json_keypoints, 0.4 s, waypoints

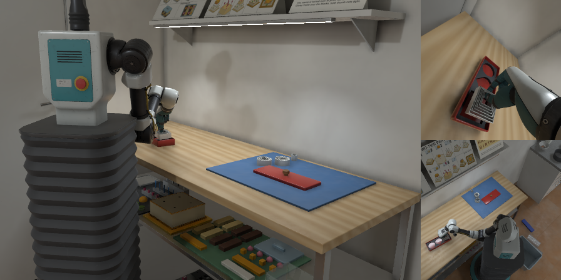R 562 -142 65, 13 0 -99, 82 56 11, 0, tips 16 39 124, 16 56 125, 7 45 63, -10 43 56, -22 42 51. Base. Camera -1308 -559 500, 97 9 -25, 9 -100 1
{"arm": {"points": [546.5, -141.9, 184.1, 553.9, -147.9, 64.1, 570.4, -136.8, 66.2], "thumb": [15.5, 39.3, 123.8], "index": [16.3, 56.2, 125.0], "middle": [6.9, 45.4, 62.7], "ring": [-9.9, 42.9, 55.7], "little": [-21.8, 41.6, 50.6]}, "base": [0.0, 0.0, 0.000]}

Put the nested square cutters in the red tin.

{"arm": {"points": [544.8, -140.8, 165.4, 552.8, -147.4, 45.4, 569.5, -136.2, 47.6], "thumb": [17.0, 50.3, 119.8], "index": [17.9, 45.2, 120.8], "middle": [6.8, 44.5, 63.2], "ring": [-10.0, 43.2, 55.6], "little": [-21.4, 41.6, 50.5]}, "base": [0.0, 0.0, 0.001]}
